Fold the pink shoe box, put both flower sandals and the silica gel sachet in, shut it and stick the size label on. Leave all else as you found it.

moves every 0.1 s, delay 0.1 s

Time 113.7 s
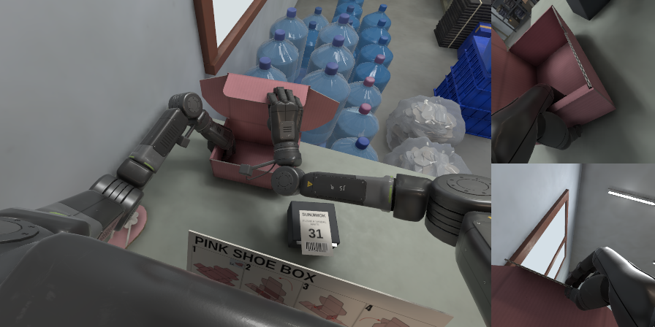C556 R517603367486520597504402520000t515539624i520553625m504556626r487557623l472554610e588588285 L479662364489599504402488513006t516463623i521444624m504441624r488439621l471440609e431614299 E517556

R501515496t500499500i500499500m500499500r500500501l500500501
R501519496i500501500m500501500r500501500l500501500
R502520499t500499499i500501499r500500499l500502500
R503519503t501501499i500501499m500499498r500499499l499503500
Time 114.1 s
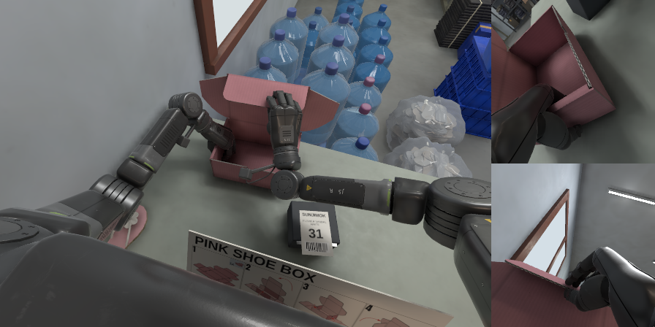C556 R516607365486520597505402521009t514534625i520555626m504561627r486563625l472556611e588590284 L479662364489599504402488513006t516463623i521444624m504441624r488439621l471440609e431614299 E517556

R503519505t501502499i500502500m500498498r500498498l500502500
R503519505t502496499i500510500m500503498r501504499l500513499
R503517505t502490499i500515500m500507497r501501496l501515498
R502511505t501486500i501516500m500510498r501509496l501512499e495502502
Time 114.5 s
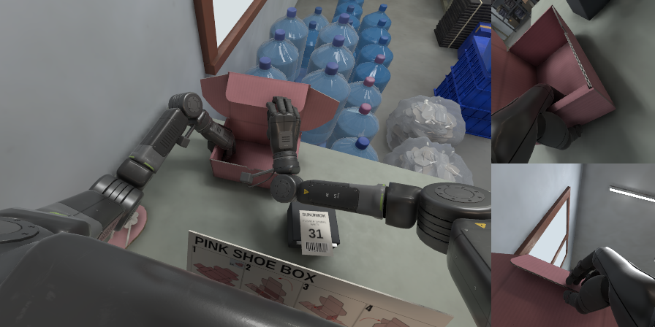C556 R517612367485521597505403522013t514533624i520558625m504564626r486568624l472561611e586592283 L479662364489599504402488513006t516463623i521444624m504441624r488439621l471440609e431614299 E517556

R502509503m500512498r501505496l500509499
R502506498m500506500r501503497l500505500
R502503489m500503500r501501499
R503501479m500499501r500498500
